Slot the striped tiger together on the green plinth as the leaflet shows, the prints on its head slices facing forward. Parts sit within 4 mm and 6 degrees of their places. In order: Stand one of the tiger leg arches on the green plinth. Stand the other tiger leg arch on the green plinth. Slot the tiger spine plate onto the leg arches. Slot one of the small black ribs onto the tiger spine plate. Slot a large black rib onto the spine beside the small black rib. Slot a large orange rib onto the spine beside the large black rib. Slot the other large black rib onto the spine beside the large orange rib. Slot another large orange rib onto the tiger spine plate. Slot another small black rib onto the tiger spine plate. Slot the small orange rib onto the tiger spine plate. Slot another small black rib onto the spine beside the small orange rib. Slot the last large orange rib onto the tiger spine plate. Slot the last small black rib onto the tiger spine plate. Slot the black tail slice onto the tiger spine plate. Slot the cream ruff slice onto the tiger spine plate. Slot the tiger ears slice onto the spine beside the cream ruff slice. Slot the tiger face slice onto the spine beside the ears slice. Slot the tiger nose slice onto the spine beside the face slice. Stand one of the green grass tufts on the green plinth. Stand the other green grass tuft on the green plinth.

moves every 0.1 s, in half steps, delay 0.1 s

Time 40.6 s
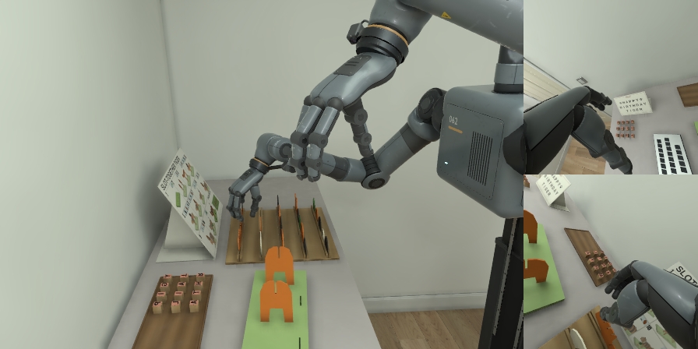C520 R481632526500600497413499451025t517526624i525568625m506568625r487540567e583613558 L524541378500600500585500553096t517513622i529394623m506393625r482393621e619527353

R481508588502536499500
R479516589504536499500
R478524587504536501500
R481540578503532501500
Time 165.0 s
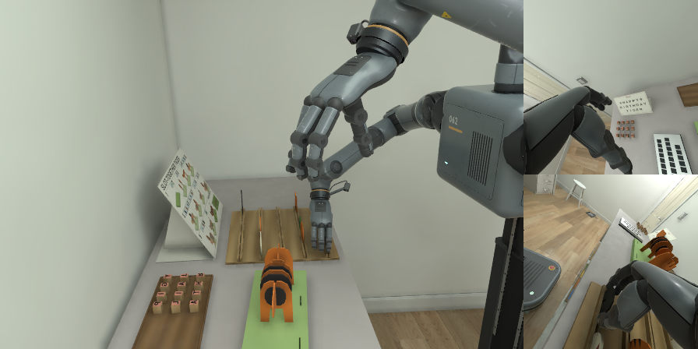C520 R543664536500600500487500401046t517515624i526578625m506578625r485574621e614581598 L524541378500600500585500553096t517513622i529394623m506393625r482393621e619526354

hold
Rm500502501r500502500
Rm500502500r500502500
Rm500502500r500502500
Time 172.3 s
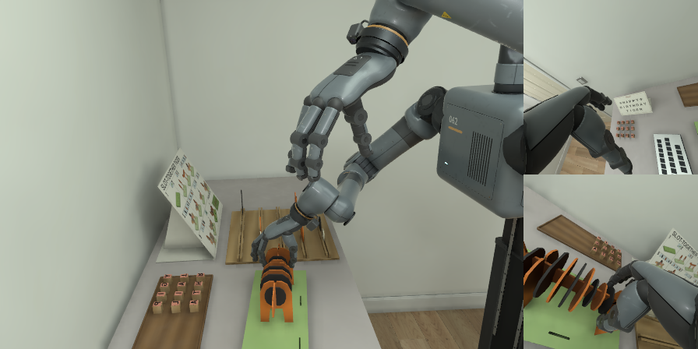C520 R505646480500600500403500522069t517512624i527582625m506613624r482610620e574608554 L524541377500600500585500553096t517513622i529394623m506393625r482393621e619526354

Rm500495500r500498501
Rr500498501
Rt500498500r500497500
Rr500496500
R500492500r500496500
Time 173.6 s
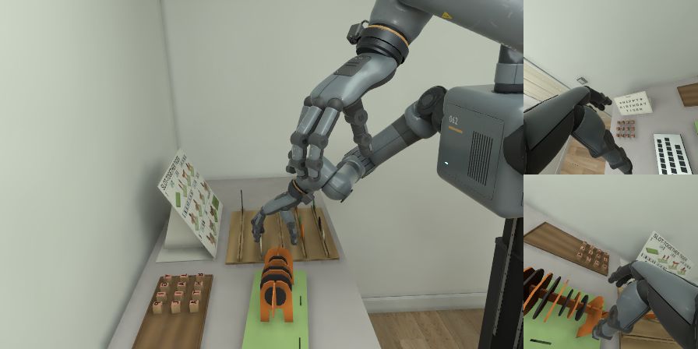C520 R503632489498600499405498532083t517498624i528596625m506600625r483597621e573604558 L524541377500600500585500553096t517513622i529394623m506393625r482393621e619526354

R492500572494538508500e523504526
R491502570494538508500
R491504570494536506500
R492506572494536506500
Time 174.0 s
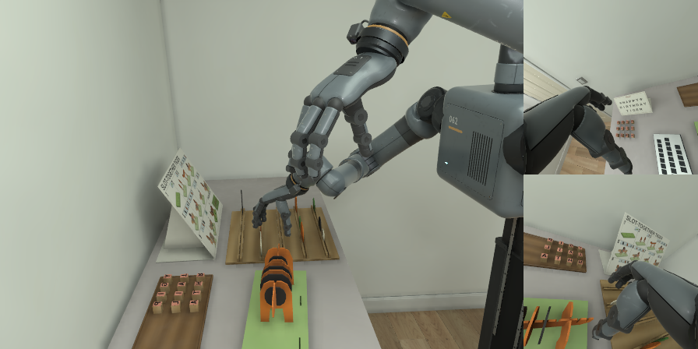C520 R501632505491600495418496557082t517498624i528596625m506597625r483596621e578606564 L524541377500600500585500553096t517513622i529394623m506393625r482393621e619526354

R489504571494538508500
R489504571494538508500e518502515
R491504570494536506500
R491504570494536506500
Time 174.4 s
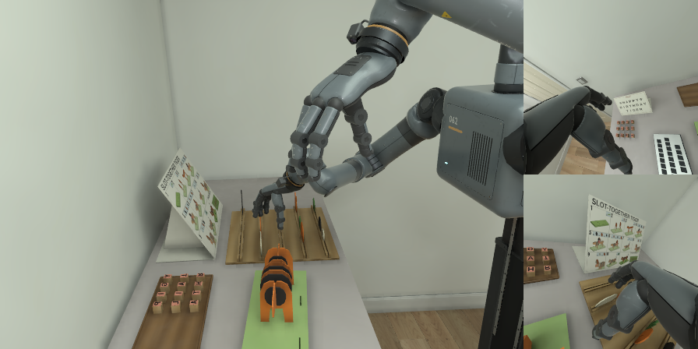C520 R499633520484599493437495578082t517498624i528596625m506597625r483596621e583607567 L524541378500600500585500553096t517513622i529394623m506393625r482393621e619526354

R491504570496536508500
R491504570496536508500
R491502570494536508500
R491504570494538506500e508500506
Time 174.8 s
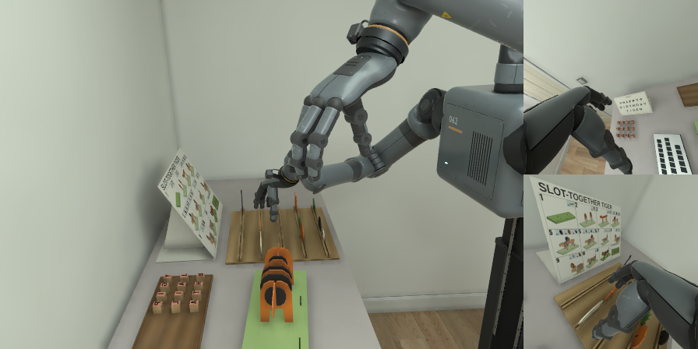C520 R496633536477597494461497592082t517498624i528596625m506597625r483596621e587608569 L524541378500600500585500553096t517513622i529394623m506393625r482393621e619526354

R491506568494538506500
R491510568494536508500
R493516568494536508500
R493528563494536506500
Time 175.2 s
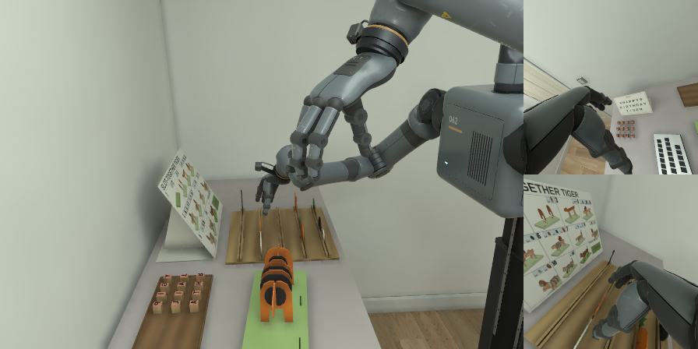C520 R494635551471596496488500599082t517498624i528596625m506597625r483596621e589609570 L524541378500600500585500553096t517513622i529394623m506393625r482393621e619526354

R493542555496532506500
R494548540497522505500e505506496
R497542518499510503500e504504499
R499528504
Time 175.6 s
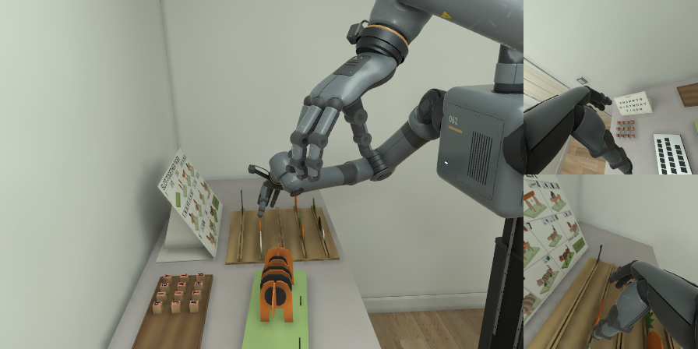C520 R493644561467594499508504600082t517498624i528596625m506597625r483596621e590611568 L524541378500600500585500553096t517513622i529394623m506393625r482393621e619526354

hold
hold
hold
hold
hold
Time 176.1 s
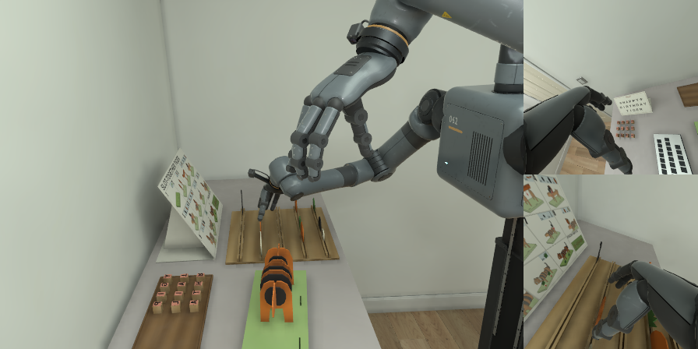C520 R493647561467594499508503600082t517498624i528596625m506597625r483596621e590611568 L524541377500600500585500553096t517513622i529394623m506393625r482393621e619526354

R500514500500502500500r500499500
R500530500t500506501i500496501m500499500
R502536499t500501500i500499500m500500499
R503536501t500506501i500496501m500498500
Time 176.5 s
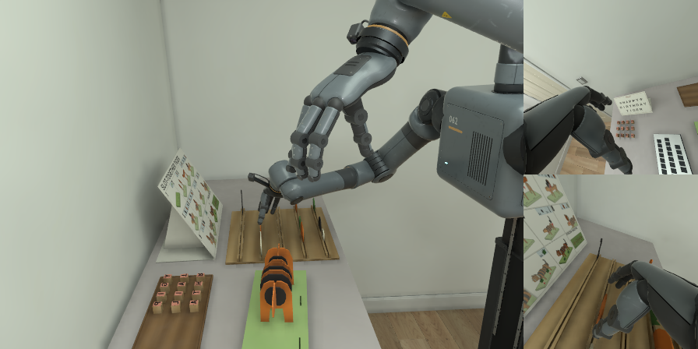C520 R493651561467594500509504600078t517500624i528594625m506596625r483596621e591612567 L524541377500600500585500553096t517513622i529394623m506393625r482393621e619526354

R501536502t500511501i500494501m500496500
R500536500t500498499i500501499m500499500
R500532500t500500499i500500499m500499500
R500526500t500492499i500504499m500502500
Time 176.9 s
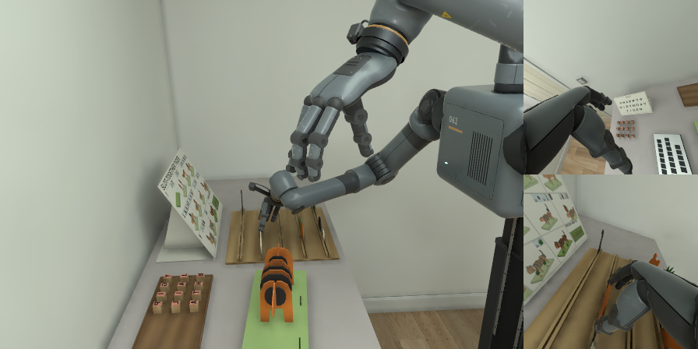C520 R493658561467594500509503600073t517504625i528592625m506594625r483596621e592614566 L524541378500600500585500553096t517513622i529394623m506393625r482393621e619526354

R500516500t500495499i500503500
hold
Ri500501500
Ri500499500
hold
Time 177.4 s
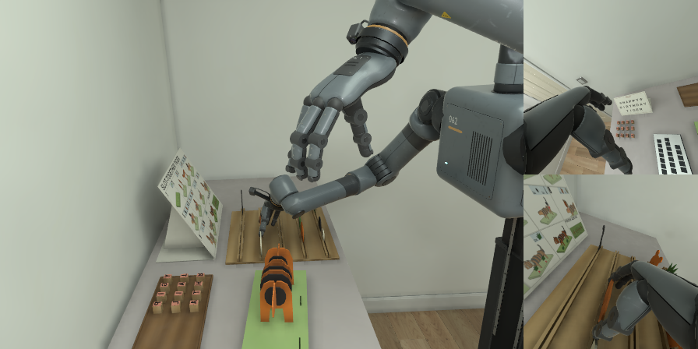C520 R493661561467594500509503600081t516498623i528596625m506595625r483596621e592614565 L524541378500600500585500553096t517513622i529394623m506393625r482393621e619526354

hold
Rt500506500i500496500m500495500r501494500
hold
Rt500506500i500496500m500495500r501494500
Rt500501500i500501500m500499500r500496500
Rt501503501i500499500r500497500
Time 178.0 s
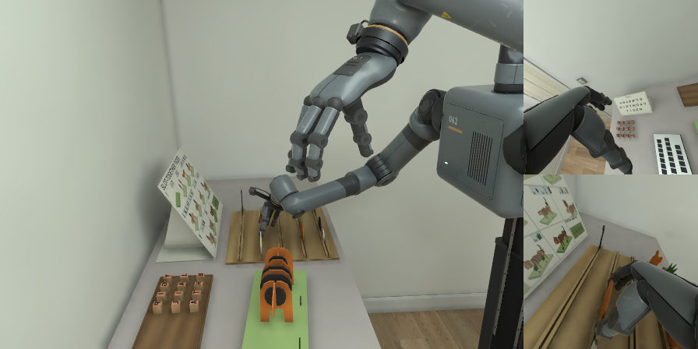C520 R493661561467594500509503600072t516503623i528592625m506591625r484590621e592614565 L524541378500600500585500553096t517513622i529394623m506393625r482393621e619526354

hold
Ri500497500r500498500
Rt500503500
hold
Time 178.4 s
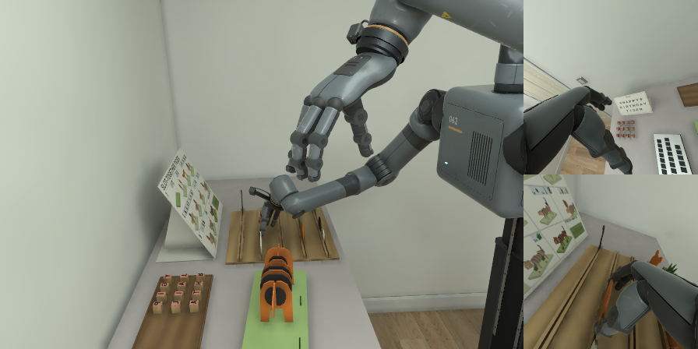C520 R493661561467594500509503600072t517503624i528593625m506590625r484587621e592614565 L524541378500600500585500553096t517513622i529394623m506393625r482393621e619526354

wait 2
Rm500502500r500502500
hold
Rm500502500r500502500
Rm500502500r500502500
Rm500502500r500502500
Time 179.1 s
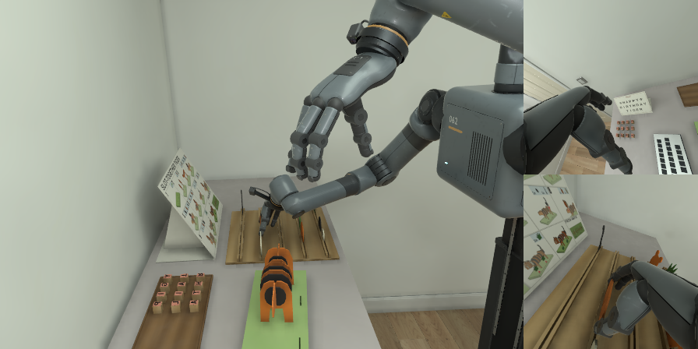C520 R493661561467594500509503600073t517504624i528592625m506593625r484588621e592614565 L524541378500600500585500553096t517513622i529394623m506393625r482393621e619526354

Rm500502500r500502500
Rm500502500r500502500
Rm500502500r500502500
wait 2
R500486500m500514498r499512498e499494509
R500468500e497490511
R500442500m500511498r499510499e496488512
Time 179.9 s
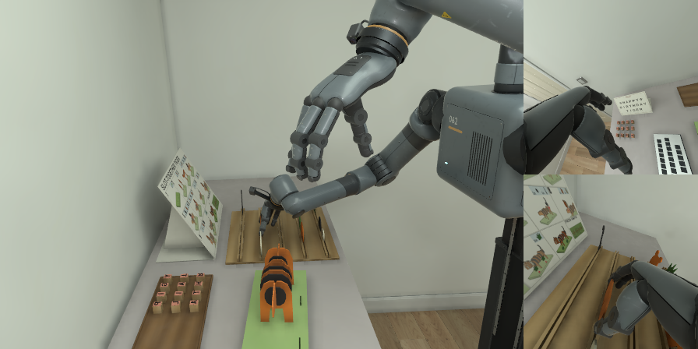C520 R493660561467594500509503600076t517504624i528592625m506599625r483594621e592614566 L524541377500600500585500553096t517513622i529394623m506393625r482393621e619526354

R501422497500498500500m500506500r500505500e494486515
R503410495500486500500m500504500r500504500
R501408491500474500500m500504500r500504500
R503418482500466500500
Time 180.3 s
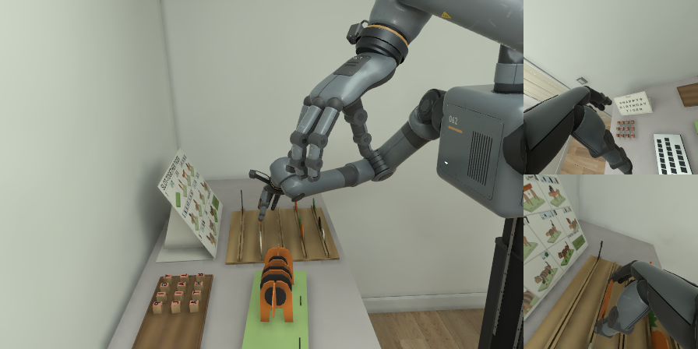C520 R493645561466594498505503600082t517504624i528592625m506612623r482605619e591611569 L524541377500600500585500553096t517513622i529394623m506393625r482393621e619526354

R506426473500462500500
R508440460500462500500e506482525
R509452449500464500500e502484518
R509466436500462500500e501490510
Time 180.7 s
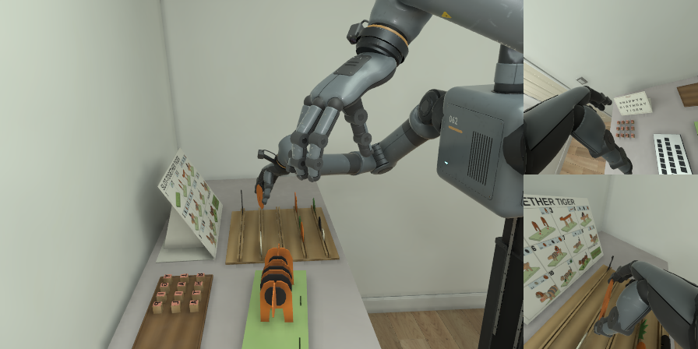C520 R494629555468594490478503598083t517504624i528592625m506614623r482608619e593607575 L524541378500600500585500553096t517513622i529394623m506393625r482393621e619526354

R511480429500462500500e501496504
R512492429500464500500e501500502
R510498427498462501500
R509500425500462500500
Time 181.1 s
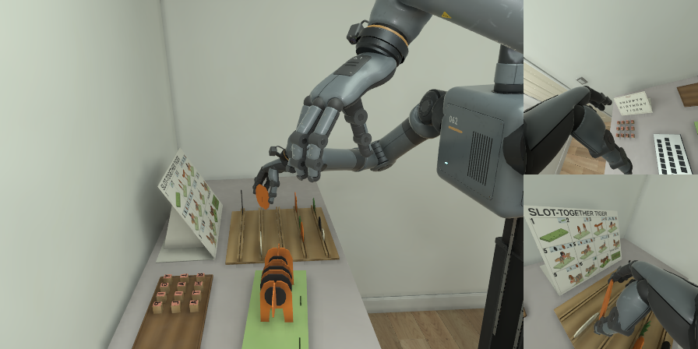C520 R496623540472594481452503588083t517504624i528592625m506614623r482608619e593606577 L524541377500600500585500553096t517513622i529394623m506393625r482393621e619526354

R512500427500462500500
R511500425497462499500
R511500425497464499500e491496497
R511500425500462500500
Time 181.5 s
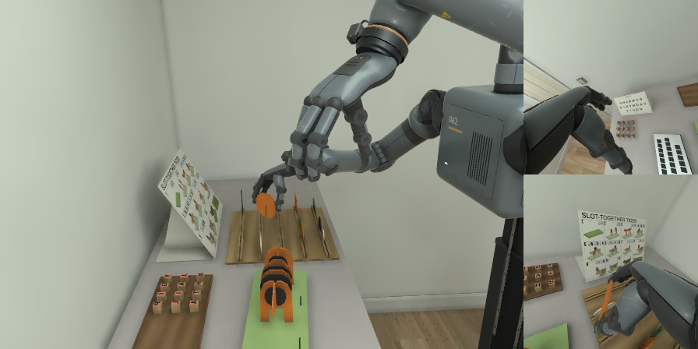C520 R499623524479594474429503570083t517504624i528592625m506614623r482608619e592606576 L524541378500600500585500553096t517513622i529394623m506393625r482393621e619526354

R510500427500462500500
R510500427498462501500
R511500425498462501500
R511502425500464500500
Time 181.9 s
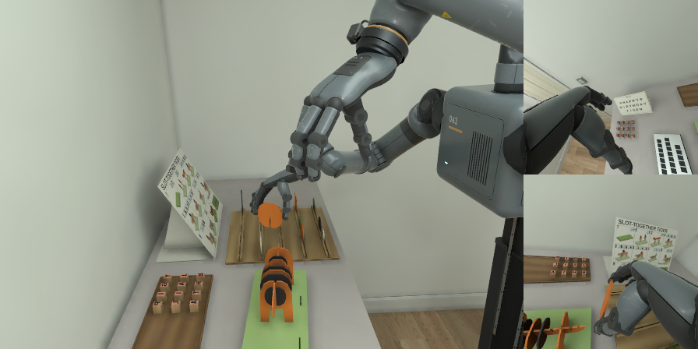C520 R501623507487594469412503547083t517504624i528592625m506614623r482608619e589606574 L524541378500600500585500553096t517513622i529394623m506393625r482393621e619526354

R509504425500466500500e477496487
R510512427500470500500
R509520436498478501500
R507524462
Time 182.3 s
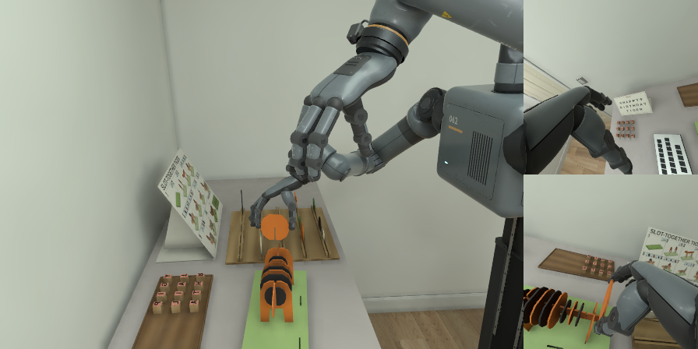C520 R504625490495594467403503523083t517504624i528592625m506614623r482608619e584606570 L524541377500600500585500553096t517513622i529394623m506393625r482393621e619526354

R504522488
R502514499500500500500
hold
hold
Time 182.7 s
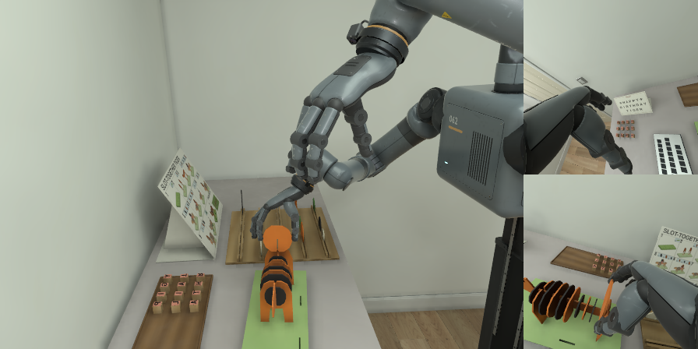C520 R505629485497594466402503519083t517504624i528592625m506614623r482608619e584607568 L524541377500600500585500553096t517513622i529394623m506393625r482393621e619526354

hold
hold
R500504500499500498500
R500510500499500496500
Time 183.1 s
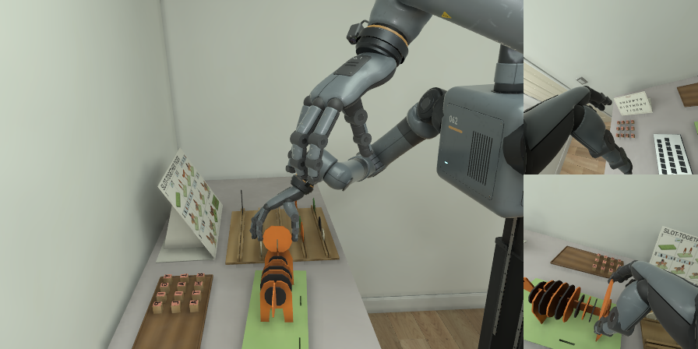C520 R505629485497594466402503519083t517504624i528592625m506614623r482608619e584607568 L524541377500600500585500553096t517513622i529394623m506393625r482393621e619526354

R500516500499500496500
R500518500
R500518500
R500520500
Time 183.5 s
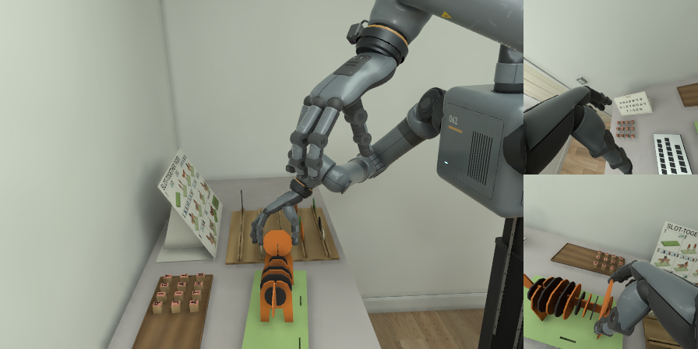C520 R505633485499594466402505519083t517504624i528592625m506614623r482608619e585608567 L524541378500600500585500553096t517513622i529394623m506393625r482393621e619526354

R501520502
R501518502
R500518500
R500520500
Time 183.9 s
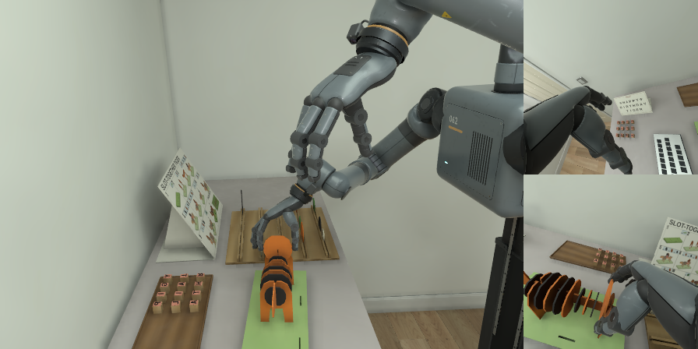C520 R505637485499594466402505519083t517504624i528592625m506614623r482608619e586609567 L524541378500600500585500553096t517513622i529394623m506393625r482393621e619526354

R500520500
R500520500
R500520500
R500518500
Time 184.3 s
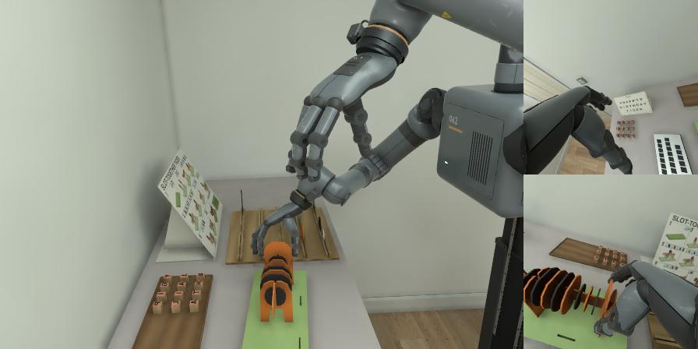C520 R505641485499594466402505519083t517504624i528592625m506614623r482608619e587610567 L524541377500600500585500553096t517513622i529394623m506393625r482393621e619526354

R500518500e501500504
R501518502
R501512502
R500506500
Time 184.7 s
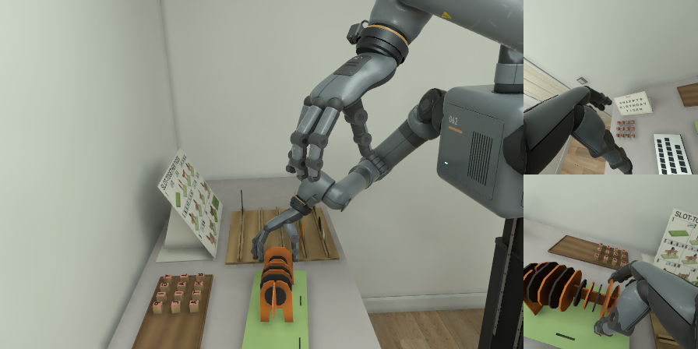C520 R505645485499594466402505519083t517504624i528592625m506614623r482608619e588611567 L524541377500600500585500553096t517513622i529394623m506393625r482393621e619526354

hold
hold
R500500500
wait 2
Rt500501500i500499500r500502500
Rt500501500i500501500r500501500
Rt500499500
Rt500498500i500502500r500501500
Rt500497500i500502500r500502500
Rt500497500i500503500
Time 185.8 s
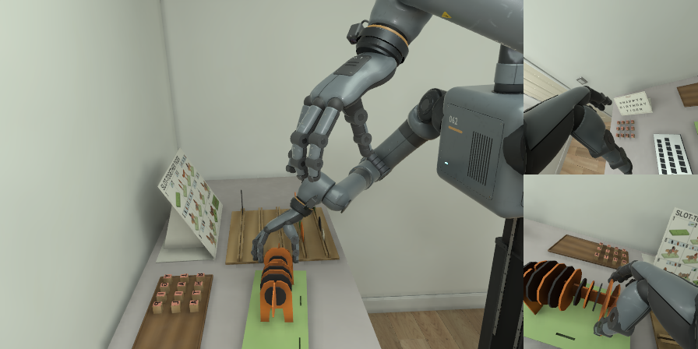C520 R505646485499594466402505519086t516502624i528594625m506614623r482610619e588611567 L524541377500600500585500553096t517513622i529394623m506393625r482393621e619526354

Rt500491499i501506500m500497501r500499501
Rt500490499m500495501r500497501
Rt500494500i500502500m500495501
Rm500496501r500498501
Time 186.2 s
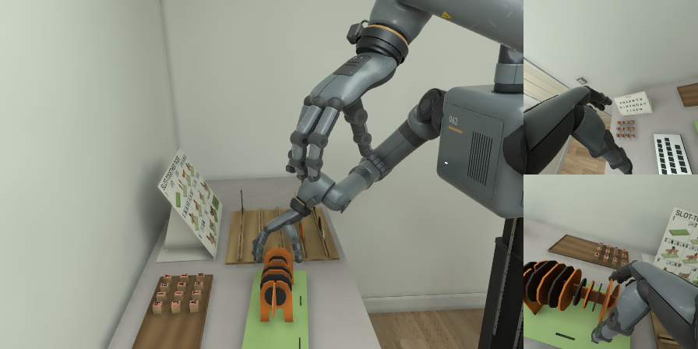C520 R505646485499594466402505519096t516492623i529600624m506611624r482609620e588611567 L524541378500600500585500553096t517513622i529394623m506393625r482393621e619526354

Rt501502501
Rr500498501
R500492500m500499500r500496500
R500480500m500499500r500496500
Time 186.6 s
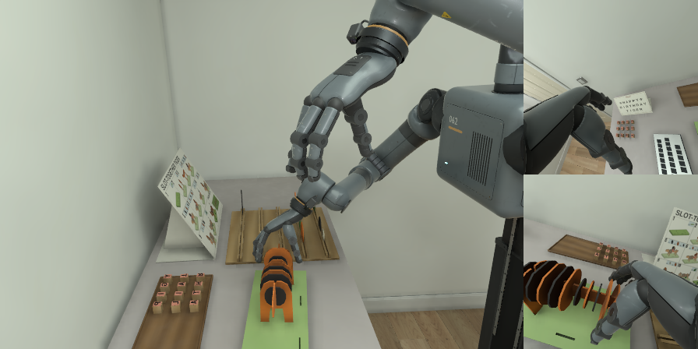C520 R505646485499594466402505519094t517493624i528600625m506608625r482607621e588611567 L524541378500600500585500553096t517513622i529394623m506393625r482393621e619526354

R500462500m500497500r500496500
R502444499m500496500r500496500
R501440508500498500500m500496500
R503452522500496500500m500496500
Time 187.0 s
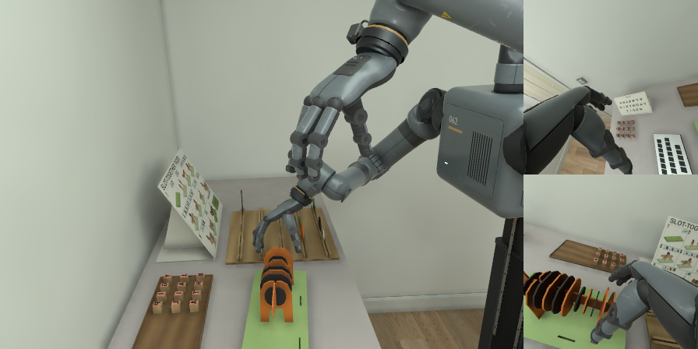C520 R505636485498594466402505519092t517493624i528600625m506604625r483601621e586609567 L524541377500600500585500553096t517513622i529394623m506393625r482393621e619526354

R504470545503488501500m500496500
R505488568506476504500e531460563
R507496580506468506500m500499500
R508500577504466505500
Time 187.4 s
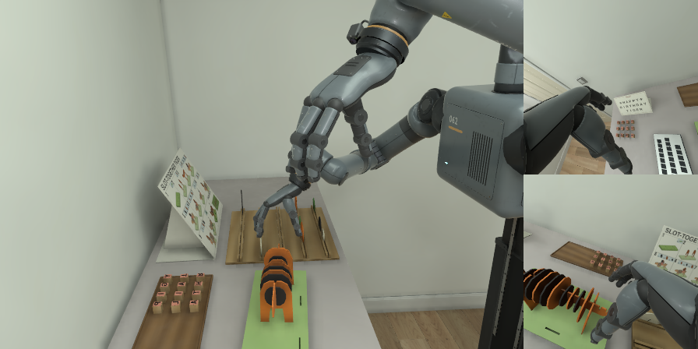C520 R506631497501595468400503506090t517493624i528600625m506600624r483600621e589604576 L524541377500600500585500553096t517513622i529394623m506393625r482393621e619526354

R509502573506464504500
R507504572506464506500
R508504571506464506500
R513506572506464506500
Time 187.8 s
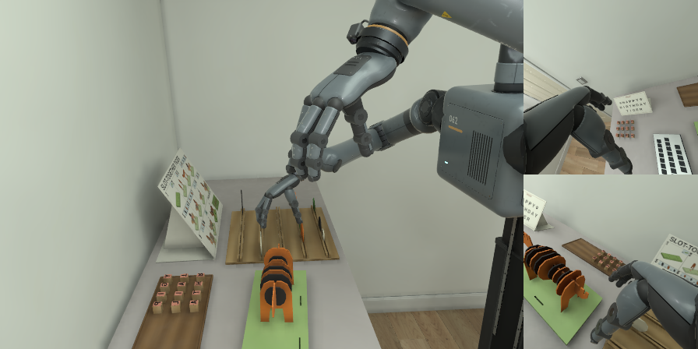C520 R508632513504596473402499479090t517493624i528600625m506600624r483600621e598592589 L524541378500600500585500553096t517513622i529394623m506393625r482393621e619526354

R515506573506464506500
R519506572506464506500
R522504568506464504500
R526506567508464504500
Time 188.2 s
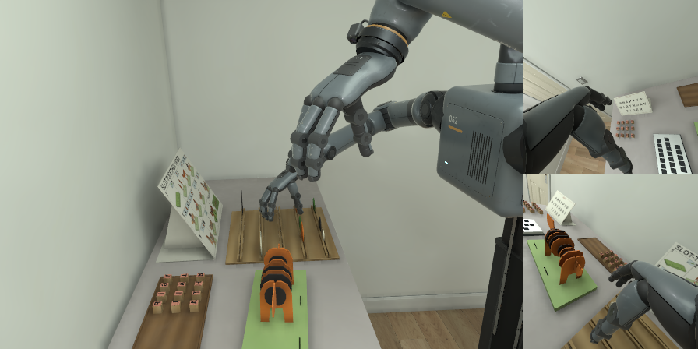C520 R511633529506598479412495453090t517493624i528600625m506600624r483600621e605577597 L524541378500600500585500553096t517513622i529394623m506393625r482393621e619526354

R531506563508464506500
R535506562506464506500
R539506561506464504500
R543506560506464504500
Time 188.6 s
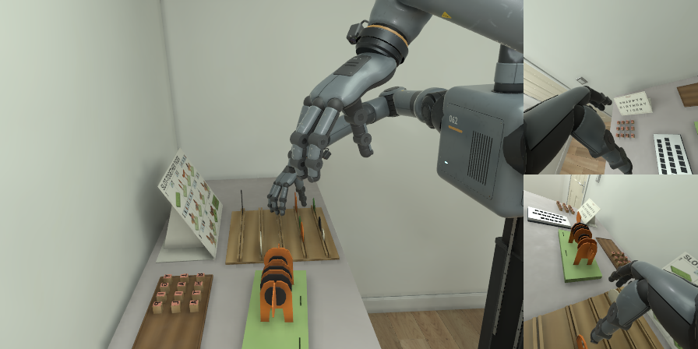C520 R518634543506599485428494431090t517493624i528600625m506600624r483600621e610565601 L524541377500600500585500553096t517513622i529394623m506393625r482393621e619526354

R546506557506464504500
R547506554508462504500
R549510553508462506500
R549514553506464506500
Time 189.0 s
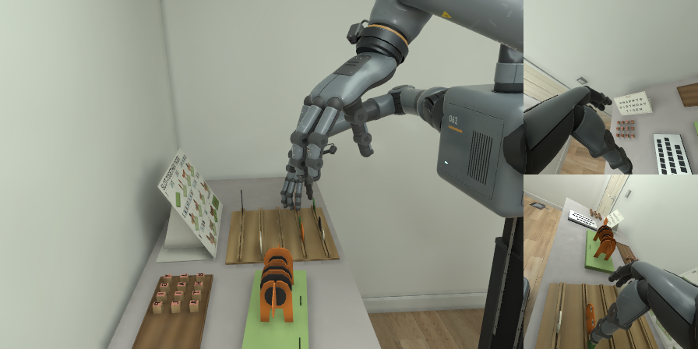C520 R528635556505600491449495414090t517493624i528600625m506600624r483600621e617564602 L524541378500600500585500553096t517513622i529394623m506393625r482393621e619526354

R548522552506464504500
R546530550508464504500
R540544546508466504500
R533560538507468502500
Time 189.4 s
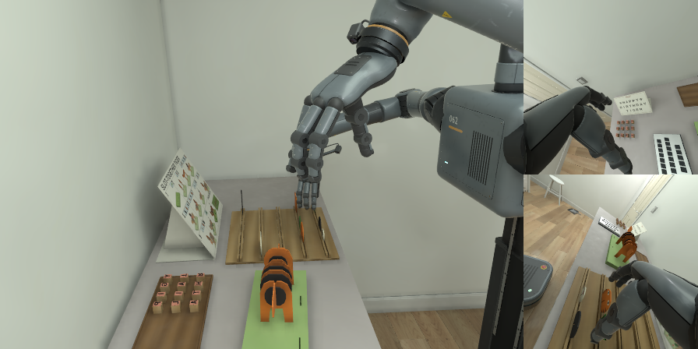C520 R538641567501600497474497404090t517493624i528600625m506600624r483600621e623567602 L524541378500600500585500553096t517513622i529394623m506393625r482393621e619526354

R523560524505478503500
R510548511503490501500
R503530503
hold
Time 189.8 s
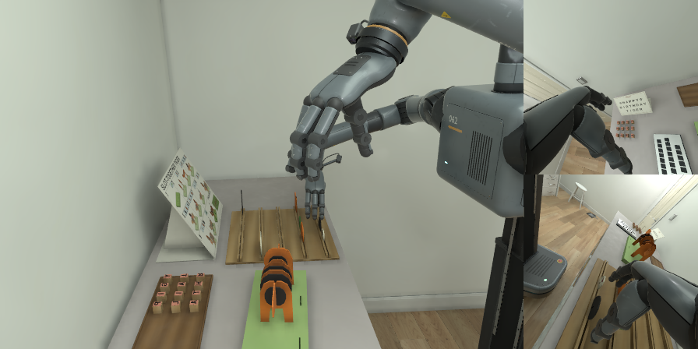C520 R542652572500600499487499401090t517493624i528600625m506600624r483600621e624573601 L524541378500600500585500553096t517513622i529394623m506393625r482393621e619526354

hold
hold
Re504508499
Re512536492
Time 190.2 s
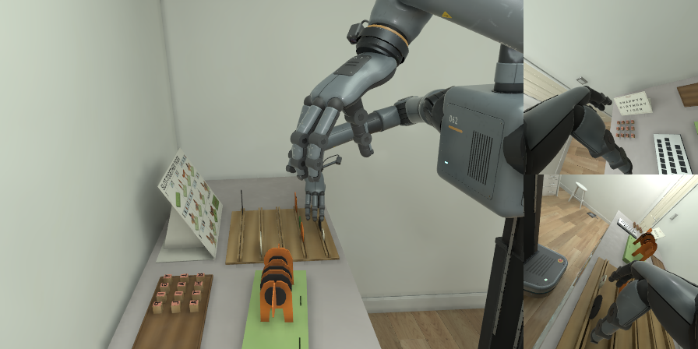C520 R542653572500600499487499401090t517493624i528600625m506600624r483600621e623574601 L524541377500600500585500553096t517513622i529394623m506393625r482393621e619526354

Re520560483
Re518568477
Re514568472
Re510568467
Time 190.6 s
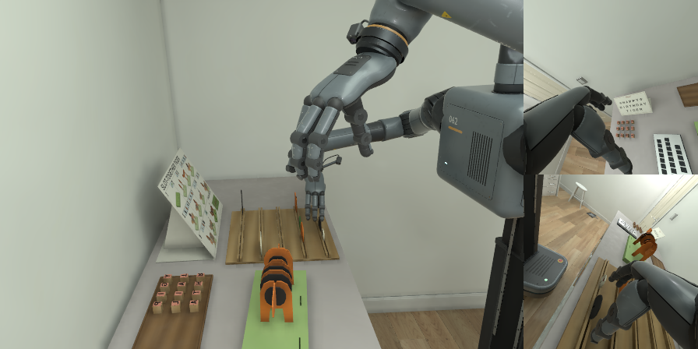C520 R542653572500600499487499401090t517493624i528600625m506600624r483600621e626584597 L524541378500600500585500553096t517513622i529394623m506393625r482393621e619526354

Re507566464
Re503558465
hold
hold
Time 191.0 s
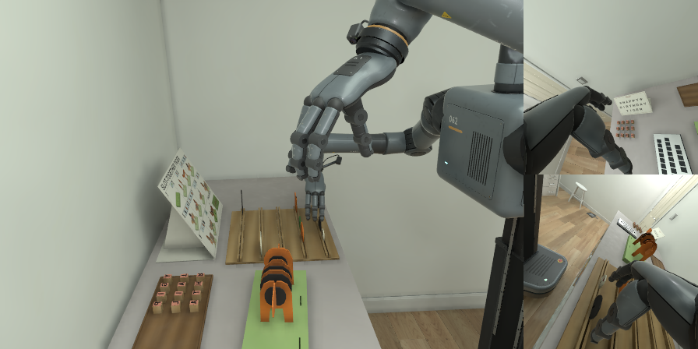C520 R542653571500600499487499401090t517493624i528600625m506600624r483600621e628598590 L524541377500600500585500553096t517513622i529394623m506393625r482393621e619526354

hold
R500502500t500501500i500498500m500498500r500498500
R500506500t500506500i499492500m500493500r501493500
R500506500t500511500i499488500m500488500r501488500
R500506500t500510499i499488500m500488500r501488500
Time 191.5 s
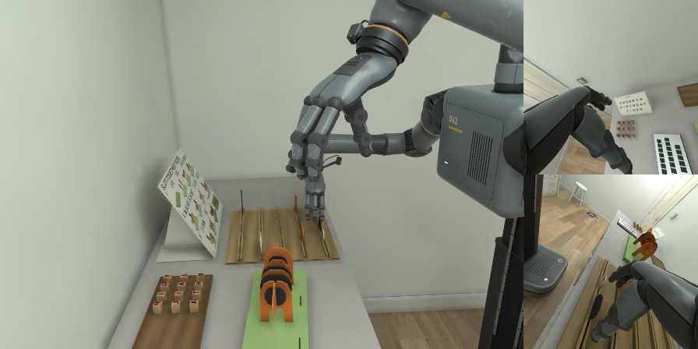C520 R542653572500600499487499401084t517496624i528596625m506597624r483598621e628599590 L524541378500600500585500553096t517513622i529394623m506393625r482393621e619526354

R500506500501498502500t500509499i500495500m500489500r501489500
R500510500t499503500i500495500m500495500r500495500
R502526499500500500500t499505500i500496500m500497500r500497500
R500542500t500507500i500496500
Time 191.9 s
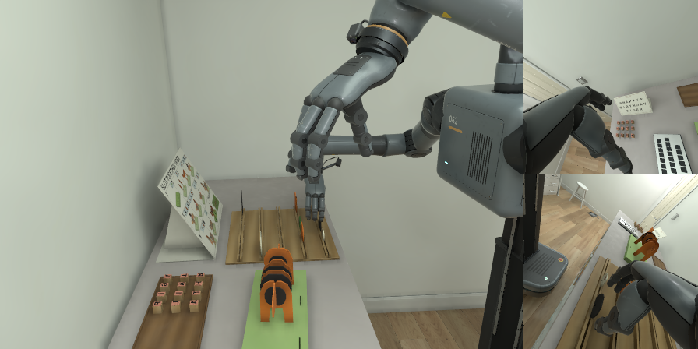C520 R542655572500600500488500401061t517507623i527585625m506584625r484584621e628599589 L524541378500600500585500553096t517513622i529394623m506393625r482393621e619526354

R500544500t500501500i500499500
R500534500t500503500i500497500m500498500r500499500
R500518500t500499500i500500501m500499500
R500506500i500501500
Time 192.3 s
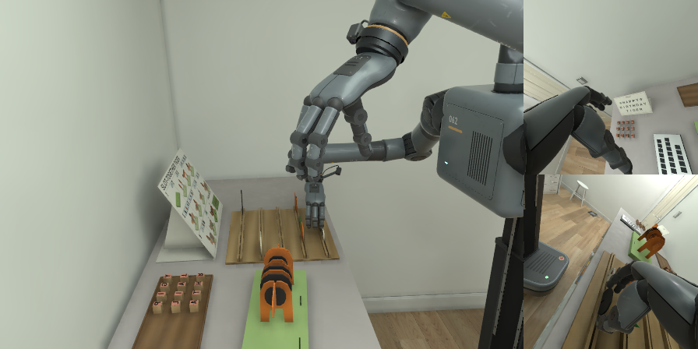C520 R542664571500600499488499401054t517511624i527582625m506582625r484583621e627602588 L524541378500600500585500553096t517513622i529394623m506393625r482393621e619526354

Ri500501500
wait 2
Rt500505500i500495500m500495500r500495500
hold
Rt500505500i500495500m500495500r500495500
